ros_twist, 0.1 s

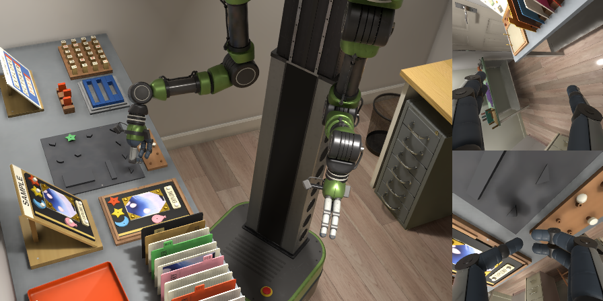R 363 -316 37, -4 16 -99, -95 -31 -1, 12, tips 0 -15 129, 12 14 131, -12 13 130. L 404 374 240, 69 32 -65, -59 -28 -76, 126, tips 0 75 145, 12 -74 147, -12 -74 147. Base. Camera 1414 687 1434, -62 -40 -68, -60 80 8

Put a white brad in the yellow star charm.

right_twist: {linear: {x: -0.209, y: -0.150, z: -0.005}, angular: {x: 0.14, y: 0.10, z: 0.00}}
right_gripper: {position: 0.012}
right_thumb: {thumb_x: 0.000, thumb_y: 0.000, thumb_z: 0.000}
right_index: {index_x: 0.000, index_y: 0.000, index_z: 0.000}
right_middle: {middle_x: 0.000, middle_y: 0.000, middle_z: 0.000}
left_twist: {linear: {x: 0.000, y: 0.000, z: 0.000}, angular: {x: 0.00, y: 0.00, z: 0.00}}
left_gripper: {position: 0.126}
left_thumb: {thumb_x: 0.000, thumb_y: 0.000, thumb_z: 0.000}
left_index: {index_x: 0.000, index_y: 0.000, index_z: 0.000}
left_middle: {middle_x: 0.000, middle_y: 0.000, middle_z: 0.000}
cmd_vel: {linear: {x: 0.000, y: 0.000}, angular: {z: 0.00}}
